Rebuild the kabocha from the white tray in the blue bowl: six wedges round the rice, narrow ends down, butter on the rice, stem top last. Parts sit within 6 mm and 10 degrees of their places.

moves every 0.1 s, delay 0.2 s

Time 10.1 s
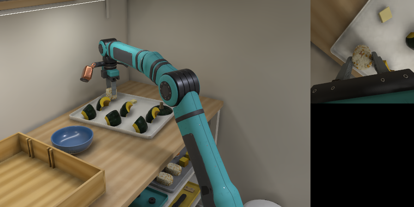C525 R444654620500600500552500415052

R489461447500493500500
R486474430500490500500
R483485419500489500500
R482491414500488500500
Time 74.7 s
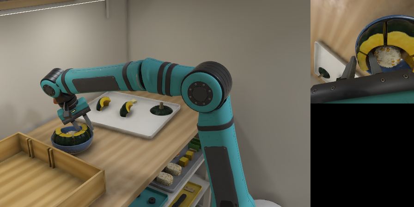C525 R434653516536592514414539467033

R492463497497501507500
R498467504496503507500
R507476515493506509500
R520487530490511513500
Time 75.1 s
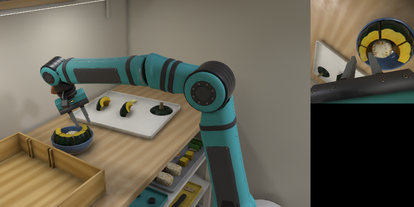C525 R431643515529595511411531466033

R531497545487515518500
R539503554485519521504
R543505560486521523500
R544506563487523523500
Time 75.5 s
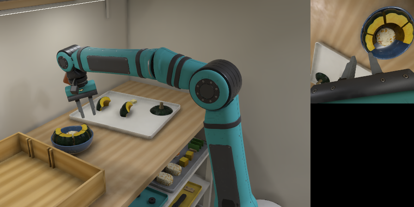C525 R437640525515599497404514475033

R544504564489524524500
R543504565491525524500
R543504565493526524500
R543504566494527523500
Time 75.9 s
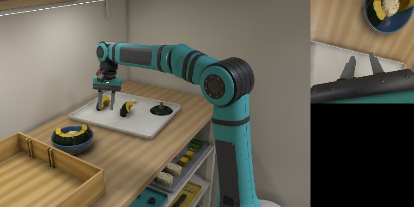C525 R450642545487597482401486500037

R543505567495529523500
R542507567497530523500
R539510565498531523500
R531513556499528520500
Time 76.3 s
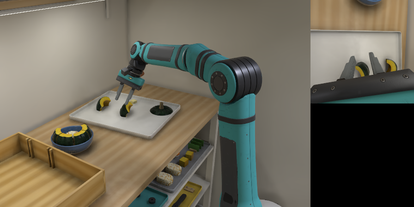C525 R464643567456588484413462531037

R519517543500522515500
R506518527500515510500
R497516513
R494511504
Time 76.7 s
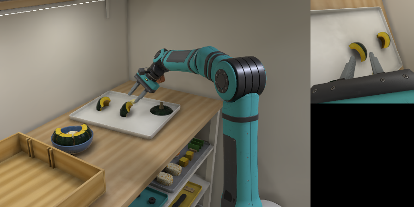C525 R474648585436576498435447555037

hold
hold
hold
hold
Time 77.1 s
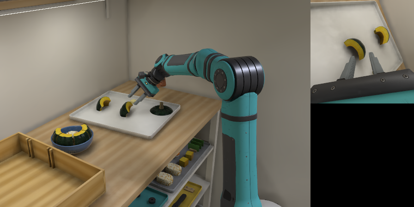C525 R473652587433574502440445558037

hold
hold
R498499498
R498499497
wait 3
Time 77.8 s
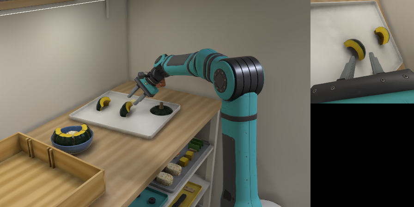C525 R472652587433575502440445557037

R494505499
R488512499
R482519499
R481521499
R484517499
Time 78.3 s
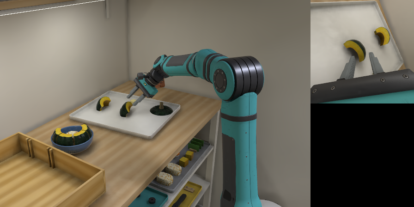C525 R471653587433575502440445557037

R488512499
R493506499
hold
hold
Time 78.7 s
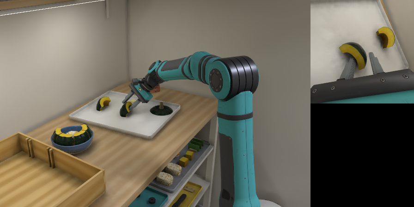C525 R465660587433575502440445557037

R500498499501500500463
hold
hold
R500499499
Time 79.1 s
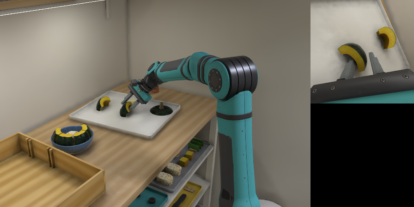C525 R464661587433575502440445557036

hold
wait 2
R500494498500500499507
R499489498499500498500
R496484495497500493500
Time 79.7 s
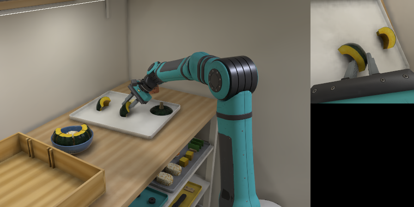C525 R464660587433574502440445557024

R493483492494500486500
R488487487491501475500
R484490484491503466500
R482494483493507460500
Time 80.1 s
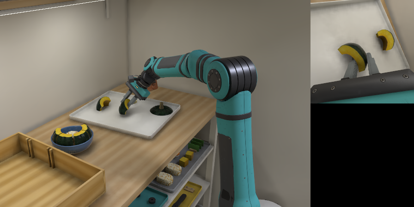C525 R463656585440580499435453559024

R481496483498510457500
R480496484504513457500
R479495484510515459500
R479494486517516462500
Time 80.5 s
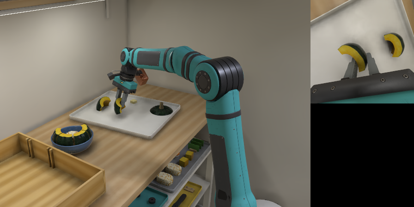C525 R457655580479598495427487567024

R479493487522517465500
R478492488528517469500
R478492489532517473500
R478491490537515478500
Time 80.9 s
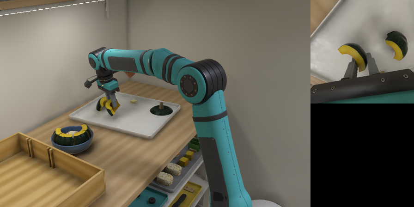C525 R451654576521597513439503579024

R479490491539513482500
R481492493539511487500
R483494494536509491500
R488499496528506495500
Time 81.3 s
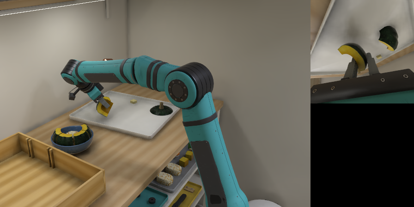C525 R444651573549577542452483586024

R493503497518503497500
R497506499509501499500
R499506499
R501504499501500500500
